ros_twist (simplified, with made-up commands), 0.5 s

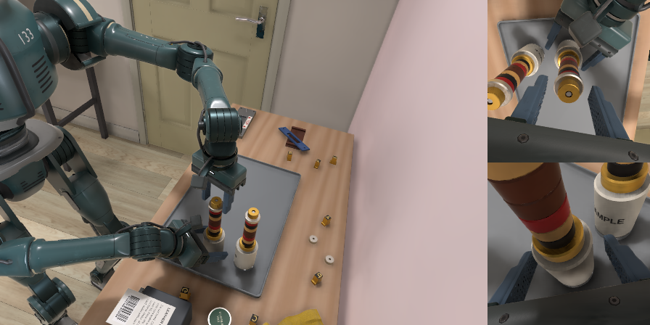R 557 119 50, 35 73 -59, 90 -43 0, 82. L 557 120 210, 0 0 -100, -99 12 0, 50. Base. Camera 804 -300 758, -31 69 -66, 86 49 10

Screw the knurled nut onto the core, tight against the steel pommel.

right_twist: {linear: {x: -0.022, y: -0.047, z: 0.036}, angular: {x: 0.00, y: 0.00, z: -0.04}}
right_gripper: {position: 0.083}
left_twist: {linear: {x: -0.006, y: 0.000, z: 0.045}, angular: {x: 0.00, y: -0.02, z: 0.07}}
left_gripper: {position: 0.050}
cmd_vel: {linear: {x: 0.000, y: 0.000}, angular: {z: 0.000}}
